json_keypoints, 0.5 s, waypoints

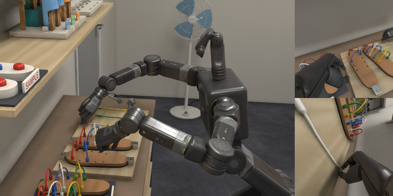R 668 -151 34, 58 -10 -81, 16 99 0, 1, tips 15 36 124, 16 58 126, 7 45 63, -10 42 57, -22 42 51. L 524 330 151, -7 -46 -88, -99 15 0, 9, tips 15 -29 124, 15 -64 126, 6 -43 74, -10 -40 66, -21 -39 59. Base. Camera 469 1746 911, -6 -93 -37, -100 5 3
{"right": {"points": [598.9, -139.1, 131.5, 666.7, -160.8, 34.4, 670.0, -140.5, 34.3], "thumb": [14.8, 35.8, 124.4], "index": [15.7, 57.8, 126.0], "middle": [6.8, 45.0, 63.2], "ring": [-10.0, 41.9, 56.9], "little": [-21.9, 41.6, 51.5]}, "left": {"points": [532.6, 385.3, 256.8, 509.5, 332.1, 150.7, 538.6, 327.7, 150.7], "thumb": [15.0, -29.3, 124.0], "index": [15.4, -64.1, 125.7], "middle": [6.1, -43.4, 74.0], "ring": [-9.9, -39.9, 66.1], "little": [-21.4, -39.5, 59.2]}, "base": [0.0, 0.0, 0.000]}

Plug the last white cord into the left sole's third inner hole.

{"right": {"points": [651.5, -147.2, 121.8, 716.5, -168.3, 22.6, 719.7, -148.6, 22.5], "thumb": [15.8, 41.3, 123.3], "index": [16.8, 51.4, 124.1], "middle": [6.8, 44.5, 66.7], "ring": [-10.0, 41.9, 59.1], "little": [-20.9, 40.5, 53.7]}, "left": {"points": [531.3, 385.3, 257.1, 508.0, 332.2, 150.9, 538.3, 327.6, 150.9], "index": [15.2, -63.8, 125.6], "middle": [6.0, -43.5, 73.5], "little": [-21.2, -39.5, 59.3]}, "base": [0.0, -0.3, 0.000]}
